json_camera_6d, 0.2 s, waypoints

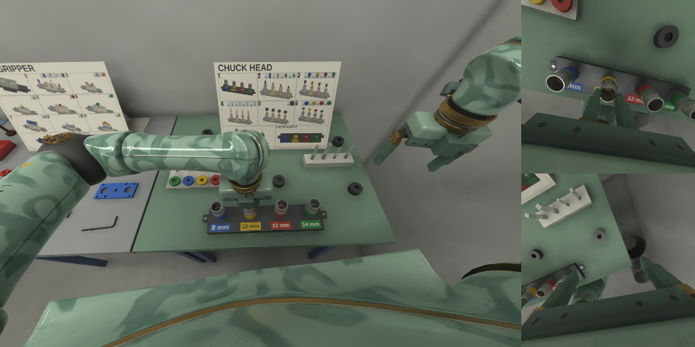R 341 -26 407, 1 54 84, 99 13 -10, 110. L -31 82 465, 0 55 84, 100 -4 2, 26. Base. Camera 542, 0 -55 -84
{"right": {"position": [0.341, -0.026, 0.407], "rotation": [0.162, -0.829, 0.535, 0.987, 0.129, -0.099], "gripper": 0.110}, "left": {"position": [-0.031, 0.082, 0.465], "rotation": [-0.043, -0.836, 0.546, 0.999, -0.036, 0.024], "gripper": 0.026}, "base": [0.000, 0.000, 0.000]}

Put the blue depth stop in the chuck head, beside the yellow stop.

{"right": {"position": [0.341, -0.026, 0.407], "rotation": [0.162, -0.829, 0.535, 0.987, 0.129, -0.099], "gripper": 0.110}, "left": {"position": [-0.034, 0.077, 0.466], "rotation": [-0.043, -0.837, 0.546, 0.999, -0.036, 0.023], "gripper": 0.026}, "base": [0.000, 0.000, 0.000]}
